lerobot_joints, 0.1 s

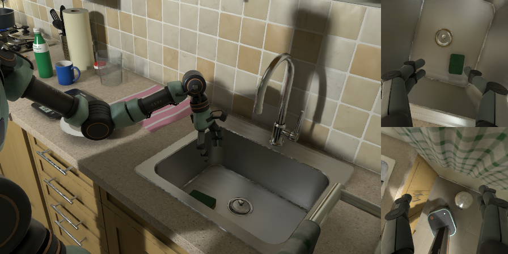R joints 14 109 134 -87 70 -25, 435 -363 1174, 43 -4 -90, -31 -94 -11, 126, tips 0 -75 146, 12 74 147, -12 74 147. L joints 39 17 76 -155 99 -123, 651 322 949, 28 -16 -95, -53 -85 -1, 76, tips 0 47 145, 12 -46 147, -12 -46 147. Torso joints 732. Camera 487 -561 1593, 9 84 -53, 100 -8 3
{"right_j1.pos": 13.9, "right_j2.pos": 108.6, "right_j3.pos": 134.0, "right_j4.pos": -86.5, "right_j5.pos": 70.1, "right_j6.pos": -25.1, "right_grip.pos": 100, "right_thumb_x.pos": 0.0, "right_thumb_y.pos": -74.9, "right_thumb_z.pos": 145.6, "right_index_x.pos": 11.5, "right_index_y.pos": 73.6, "right_index_z.pos": 146.7, "right_middle_x.pos": -11.5, "right_middle_y.pos": 73.6, "right_middle_z.pos": 146.7, "left_j1.pos": 39.2, "left_j2.pos": 16.8, "left_j3.pos": 75.7, "left_j4.pos": -154.7, "left_j5.pos": 99.5, "left_j6.pos": -123.0, "left_grip.pos": 60, "left_thumb_x.pos": 0.0, "left_thumb_y.pos": 47.0, "left_thumb_z.pos": 145.3, "left_index_x.pos": 11.5, "left_index_y.pos": -45.6, "left_index_z.pos": 147.0, "left_middle_x.pos": -11.5, "left_middle_y.pos": -45.9, "left_middle_z.pos": 146.7, "t1.pos": 732.1}

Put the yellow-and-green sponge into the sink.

{"right_j1.pos": 13.9, "right_j2.pos": 108.6, "right_j3.pos": 134.0, "right_j4.pos": -86.5, "right_j5.pos": 70.1, "right_j6.pos": -25.1, "right_grip.pos": 100, "right_thumb_x.pos": 0.0, "right_thumb_y.pos": -74.9, "right_thumb_z.pos": 145.6, "right_index_x.pos": 11.5, "right_index_y.pos": 73.6, "right_index_z.pos": 146.8, "right_middle_x.pos": -11.5, "right_middle_y.pos": 73.6, "right_middle_z.pos": 146.8, "left_j1.pos": 39.6, "left_j2.pos": 17.0, "left_j3.pos": 75.3, "left_j4.pos": -154.2, "left_j5.pos": 99.8, "left_j6.pos": -123.0, "left_grip.pos": 60, "left_thumb_x.pos": 0.0, "left_thumb_y.pos": 47.2, "left_thumb_z.pos": 145.3, "left_index_x.pos": 11.5, "left_index_y.pos": -45.9, "left_index_z.pos": 147.2, "left_middle_x.pos": -11.5, "left_middle_y.pos": -46.4, "left_middle_z.pos": 146.0, "t1.pos": 732.1}
